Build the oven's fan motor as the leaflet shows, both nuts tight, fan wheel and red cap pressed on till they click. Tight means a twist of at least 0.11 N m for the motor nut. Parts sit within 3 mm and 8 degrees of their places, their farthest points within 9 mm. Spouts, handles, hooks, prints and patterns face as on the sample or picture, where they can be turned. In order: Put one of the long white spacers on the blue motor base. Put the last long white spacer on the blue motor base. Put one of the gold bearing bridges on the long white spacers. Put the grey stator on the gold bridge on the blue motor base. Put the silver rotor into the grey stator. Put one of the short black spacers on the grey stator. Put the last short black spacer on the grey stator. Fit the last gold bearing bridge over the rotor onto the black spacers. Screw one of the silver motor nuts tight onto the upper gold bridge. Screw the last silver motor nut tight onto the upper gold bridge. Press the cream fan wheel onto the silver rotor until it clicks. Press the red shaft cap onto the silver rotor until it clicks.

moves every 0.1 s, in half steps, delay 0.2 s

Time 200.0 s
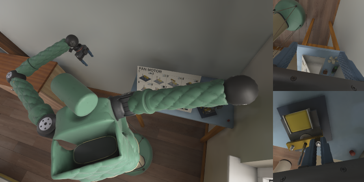C560 R609805363499600500598501518010e574638315 L363731456519598493536500593090e242697402

R499498498500498500500
hold
hold
hold
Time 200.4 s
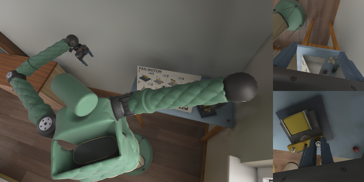C560 R609805363499600500599501511010e574637318 L363732456519598493536500593090e242697402

hold
R499500498
R499502498500502500500
R499504498500512500500
R499504498500522500500
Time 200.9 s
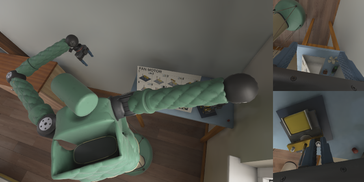C560 R609805363500600500599500512010e574637317 L363731456519598493536500593090e242697402

R499506498500518500500
hold
hold
R499500496500504500510
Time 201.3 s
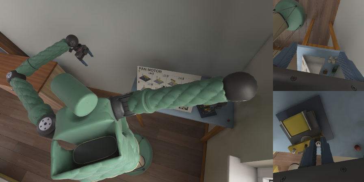C560 R609805363499600500600501503011e574637318 L363731456519598493536500593090e242697402

R497496497500504500504
hold
hold
hold
hold
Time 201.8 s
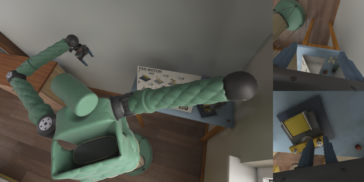C560 R608804364499600500600501501015e574636319 L363731456519598493536500593090e242697402

hold
hold
R499482498
R498468501
